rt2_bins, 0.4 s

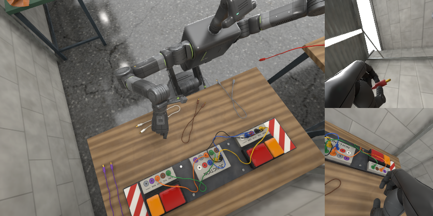R 422 -470 1042, 0 0 -100, 92 -38 0, 15, tips 17 26 107, 17 68 108, 6 43 74, -10 40 66, -22 39 59. L 424 113 1537, 87 -44 -24, 25 80 -54, 0, tips 19 -35 105, 19 -57 107, 6 -45 63, -10 -43 56, -22 -42 51. Base. Camera 552 -508 1781, -30 9 -95, 40 91 -4

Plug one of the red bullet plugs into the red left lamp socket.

0 128 128 128 128 128 128 216 128 128 128 128 128 128 128 128 128 128 128 128 128 128 128 127 139 131 117 116 146 254 126 133 133 127 124 132 128 128 128 128 128 127 128 128 128 128 128 128
